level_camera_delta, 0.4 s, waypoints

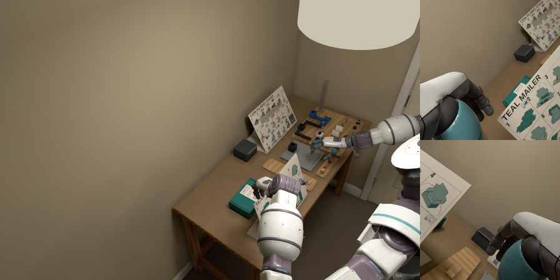R 525 1310 1289, -38 91 17, -83 -42 36, 60, tips 21 18 153, 30 98 155, 5 98 154. L 155 1109 832, 0 100 0, 51 0 -86, 60, tips 21 -18 153, 30 -98 155, 6 -99 154. Base. Camera 1493, -5 66 75, 100 8 0

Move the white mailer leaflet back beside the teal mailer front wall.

done
